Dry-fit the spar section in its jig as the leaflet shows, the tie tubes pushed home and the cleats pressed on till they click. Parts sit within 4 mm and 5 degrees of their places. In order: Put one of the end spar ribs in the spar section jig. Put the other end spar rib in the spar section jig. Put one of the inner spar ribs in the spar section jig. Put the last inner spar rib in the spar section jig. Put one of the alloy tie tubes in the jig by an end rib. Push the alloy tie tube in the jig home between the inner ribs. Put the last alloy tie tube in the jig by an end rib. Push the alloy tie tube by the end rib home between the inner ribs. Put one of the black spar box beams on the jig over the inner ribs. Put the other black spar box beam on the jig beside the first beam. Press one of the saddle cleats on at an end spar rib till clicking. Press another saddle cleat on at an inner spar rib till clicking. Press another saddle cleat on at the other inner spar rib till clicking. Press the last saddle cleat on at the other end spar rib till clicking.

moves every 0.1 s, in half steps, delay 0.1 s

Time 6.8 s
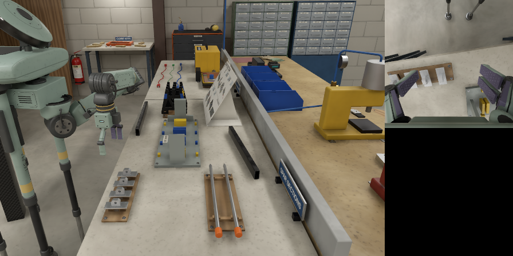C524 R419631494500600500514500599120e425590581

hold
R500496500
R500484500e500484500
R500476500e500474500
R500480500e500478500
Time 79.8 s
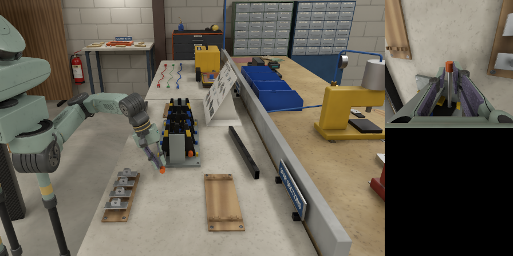C524 R464647487534594501406534499016e379609548

R509518451
R512530479
R512532503
R507520530
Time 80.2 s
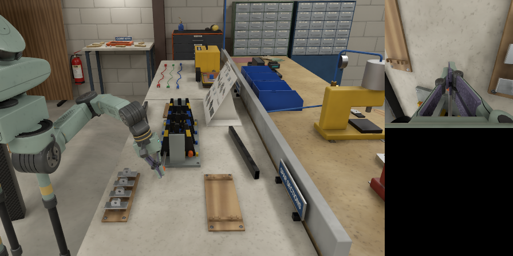C524 R466651481534594501406534499000e386608547

R501506552
R499500566
R500500577
R499500583
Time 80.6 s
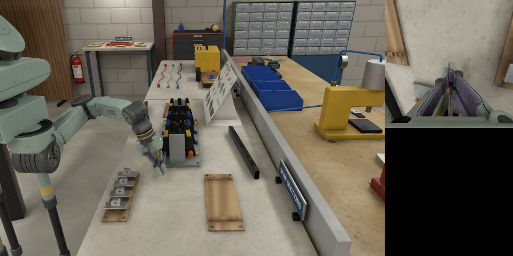C524 R466653490534594500406534499000e379612548

R499500583
R498500581
R498500578
R499500566
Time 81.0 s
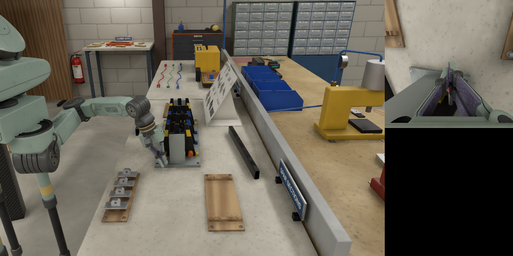C524 R466653508534594499406534499000e368616549

R498500548
R500502537
R500502527
hold
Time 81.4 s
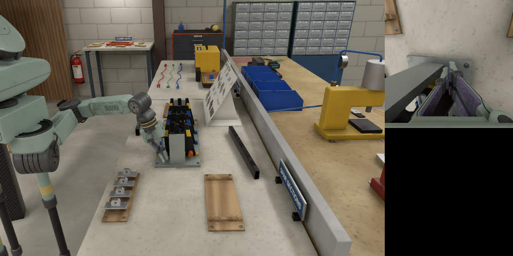C524 R466653514534594500406534499000e365617549

hold
R498500491
R500496470
R503484436
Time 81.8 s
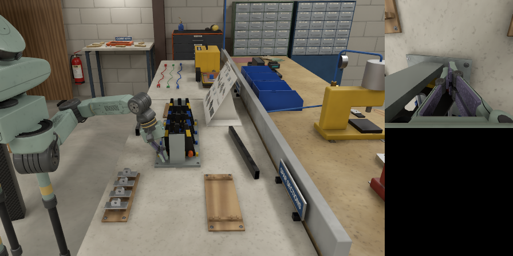C524 R466653513534594500406534499000e365617549

R503470416
R501462420501500504500
R498460440499500513500
R499462461499500523500
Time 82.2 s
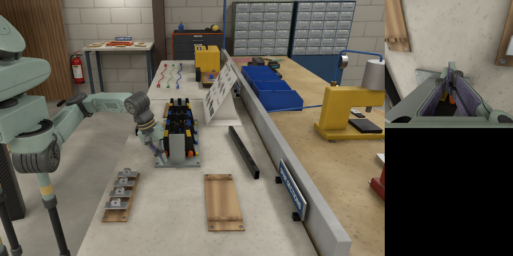C524 R466645496530595501405530499000e377607548

R499464481498500528500
R498464494499500533500
R499468498499500533500
R499474498499500526500
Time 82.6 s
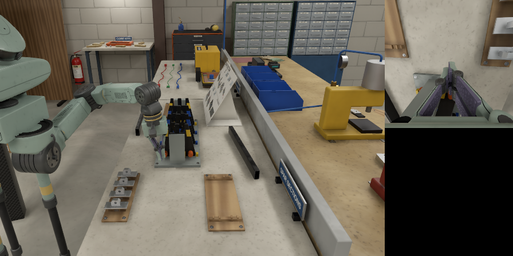C524 R466639493511599501401511499000e386600545

R499484498500500517500
R498492501500500510500
hold
R500500500500500500500
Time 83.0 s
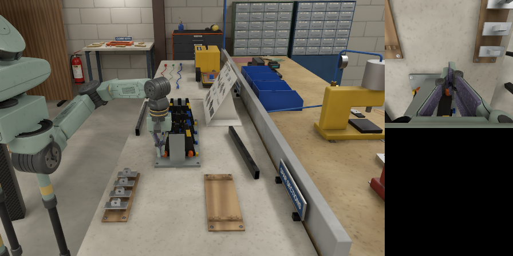C524 R465636493499600500400499499000e393595542

hold
B501499500
B508495504
B520487511
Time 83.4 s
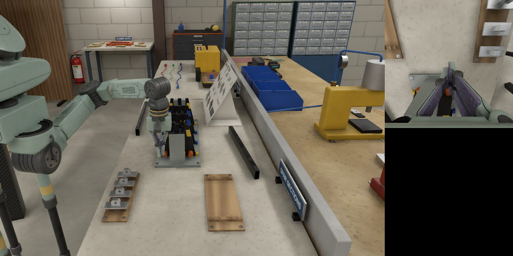C524 R466635493500600500400500498000e393595542

B533479518
B542473522
B545471522
B540473520
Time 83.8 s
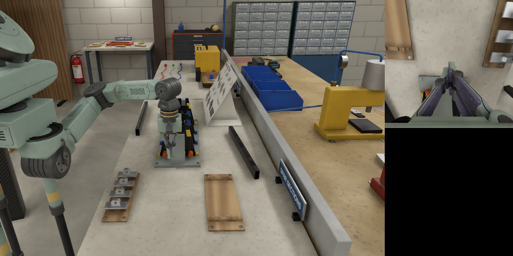C524 R479636489500600500400500493000e403595534

B531479517
B518488510
hold
hold
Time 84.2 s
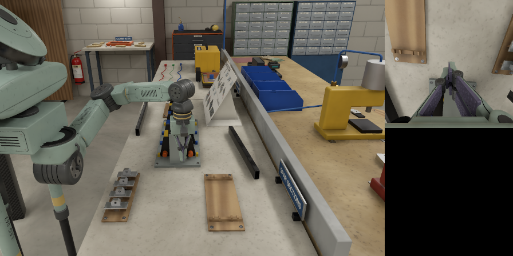C524 R486636487499600500401499489000e409595529

B499501500
B502499501
B504498502
B504497502
